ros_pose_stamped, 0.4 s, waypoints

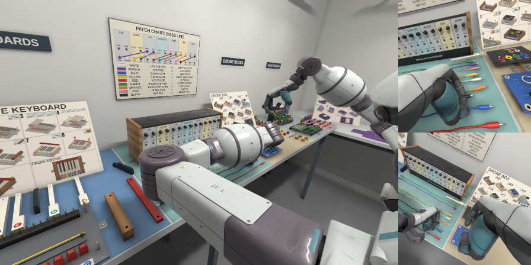R 622 -400 238, -22 15 -96, 98 6 -21, 8, tips 24 38 133, 26 78 135, 9 54 93. L 657 -263 -1, 5 -34 -94, -97 -24 4, 0, tips 24 -45 133, 28 -68 135, 8 -55 84. Base. Camera 226 441 450, 70 -62 -36, -64 -76 7
right_pose: {position: {x: 0.6216, y: -0.4002, z: 0.2380}, orientation: {x: -0.684, y: -0.716, z: 0.021, w: 0.134}}
right_gripper: {position: 0.0075}
right_thumb: {thumb_x: 0.0243, thumb_y: 0.0383, thumb_z: 0.1330}
right_index: {index_x: 0.0263, index_y: 0.0783, index_z: 0.1349}
right_middle: {middle_x: 0.0085, middle_y: 0.0541, middle_z: 0.0927}
left_pose: {position: {x: 0.6569, y: -0.2628, z: -0.0009}, orientation: {x: 0.779, y: -0.602, z: 0.125, w: 0.123}}
left_gripper: {position: 0.0000}
left_thumb: {thumb_x: 0.0244, thumb_y: -0.0453, thumb_z: 0.1330}
left_index: {index_x: 0.0275, index_y: -0.0683, index_z: 0.1355}
left_middle: {middle_x: 0.0084, middle_y: -0.0545, middle_z: 0.0836}
base: {forward: 0.0000, left: 0.0000, turn_left: 0.000}

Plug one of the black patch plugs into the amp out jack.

right_pose: {position: {x: 0.6217, y: -0.4000, z: 0.2378}, orientation: {x: -0.684, y: -0.716, z: 0.021, w: 0.134}}
right_gripper: {position: 0.0081}
right_thumb: {thumb_x: 0.0243, thumb_y: 0.0377, thumb_z: 0.1329}
right_index: {index_x: 0.0262, index_y: 0.0788, index_z: 0.1350}
right_middle: {middle_x: 0.0085, middle_y: 0.0542, middle_z: 0.0925}
left_pose: {position: {x: 0.6569, y: -0.2628, z: -0.0019}, orientation: {x: 0.779, y: -0.602, z: 0.124, w: 0.123}}
left_thumb: {thumb_x: 0.0254, thumb_y: -0.0533, thumb_z: 0.1290}
left_index: {index_x: 0.0294, index_y: -0.0602, index_z: 0.1315}
left_middle: {middle_x: 0.0084, middle_y: -0.0558, middle_z: 0.0799}
base: {forward: -0.0001, left: 0.0000, turn_left: 0.000}
